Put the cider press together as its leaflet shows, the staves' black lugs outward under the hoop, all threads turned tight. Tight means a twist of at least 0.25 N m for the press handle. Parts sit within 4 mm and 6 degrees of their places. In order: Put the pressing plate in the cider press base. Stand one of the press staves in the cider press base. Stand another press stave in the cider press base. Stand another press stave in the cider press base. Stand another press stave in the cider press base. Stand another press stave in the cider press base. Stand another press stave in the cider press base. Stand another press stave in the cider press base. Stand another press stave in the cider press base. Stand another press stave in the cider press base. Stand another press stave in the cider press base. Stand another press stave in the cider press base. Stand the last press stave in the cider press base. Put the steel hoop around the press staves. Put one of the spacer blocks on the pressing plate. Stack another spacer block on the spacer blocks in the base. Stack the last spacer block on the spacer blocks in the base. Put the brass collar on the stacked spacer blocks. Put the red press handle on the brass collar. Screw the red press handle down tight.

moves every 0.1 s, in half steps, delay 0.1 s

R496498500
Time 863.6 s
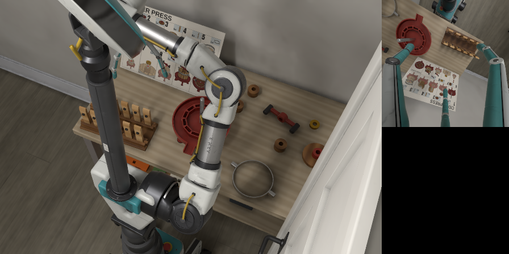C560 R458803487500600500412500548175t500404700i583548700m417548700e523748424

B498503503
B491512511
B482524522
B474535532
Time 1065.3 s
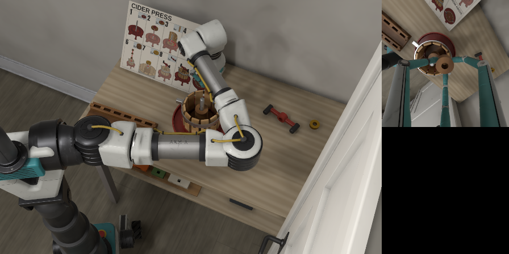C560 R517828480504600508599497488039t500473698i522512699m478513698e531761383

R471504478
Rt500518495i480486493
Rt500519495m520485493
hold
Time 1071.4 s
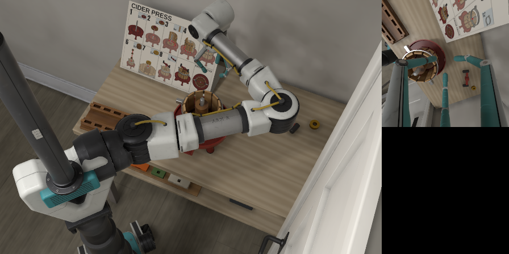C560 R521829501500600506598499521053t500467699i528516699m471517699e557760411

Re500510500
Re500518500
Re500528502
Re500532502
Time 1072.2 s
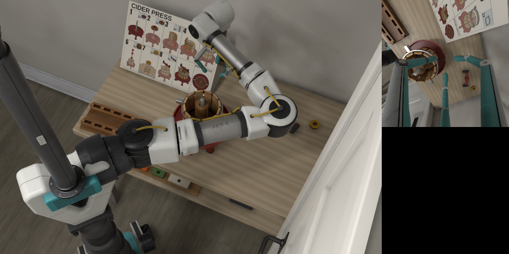C560 R521829501500600506598499521053t500467699i528516699m471517699e557767411

Re497552510
Re497554512
Re497552512
Re497548510
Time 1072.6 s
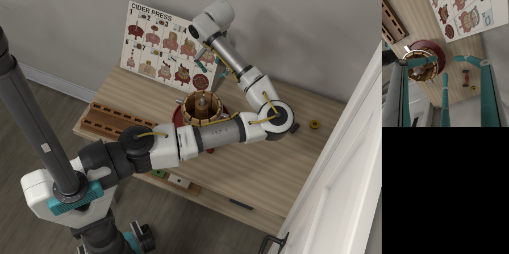C560 R521829500500600506598499521053t500467699i528516699m471517699e557775413

Re495546514
Re495552514
Re495556518
Re495556518
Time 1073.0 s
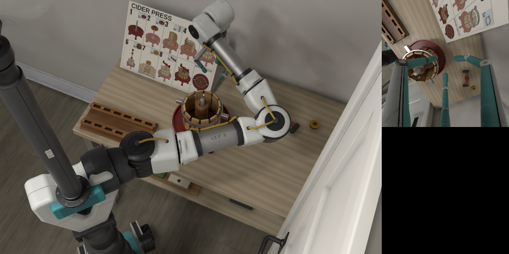C560 R521829501500600506598499521053t500467699i528516699m471517699e556784415

Re493550520
Re493552520
Re493554522
R498498498e493552522
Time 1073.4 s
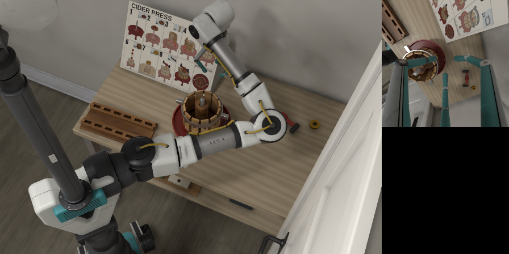C560 R521829501500600506598499521053t500467699i528516699m471517699e555793418

Re495540516
R498498498e495526510
R498500496e498514504
hold
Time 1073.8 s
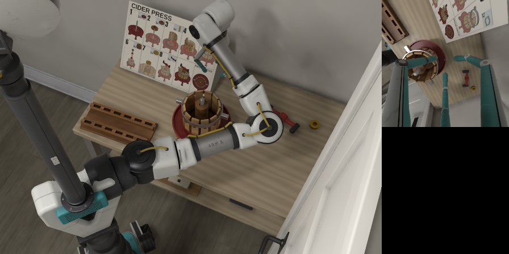C560 R521829501499600506598499521053t500467699i528516699m471517699e554800422

Re500504498
hold
hold
hold
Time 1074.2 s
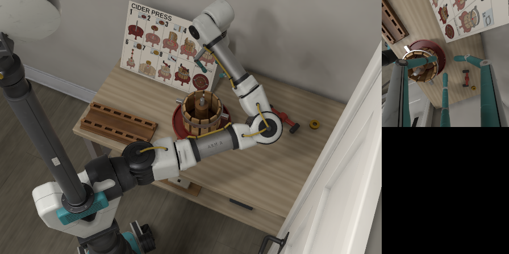C560 R521829501500600506598499521053t500467699i528516699m471517699e554801422

R518508493500498500500e505490476
R543520488500496500500e511482453
R573536484500492500500e514464425
R595548479500488500500e511444412
R614556477498486498500e505430410
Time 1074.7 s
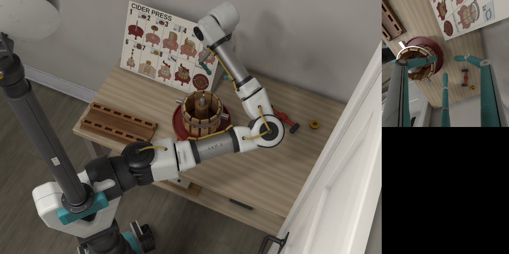C560 R525831500499600506598499522053t500467699i528516699m471517699e555798416

R624560475498486498500e500442424
R626560475500486498500e501470442
R626562475500486498500e502492460
R626562475500486498500
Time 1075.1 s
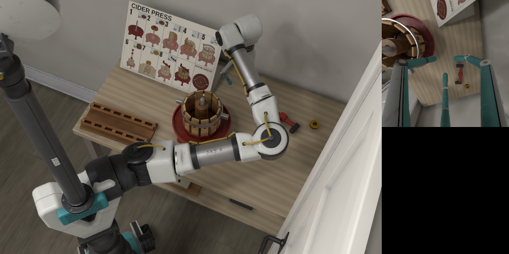C560 R544841497499600504595499530053t500467699i528516699m471517699e556789403

R626564475498486498500
R626564477498488498500
R626564477498488498500
R626564475498486498500
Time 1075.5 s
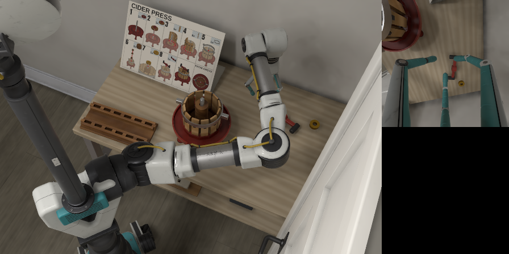C560 R569854493499600503592500538053t500467699i528516699m471517699e556789398

R624564475500486498500
R624562475500486498500
R624562475498486498500
R624562477498486496500
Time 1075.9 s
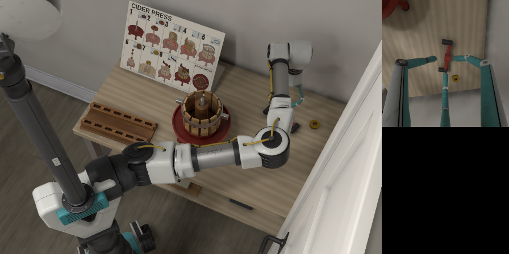C560 R590865489499600502589500545053t500467699i528516699m471517699e557791400

R624564477498486496500
R617560479498486496500
R609558478498488498500
R585552483498490498500
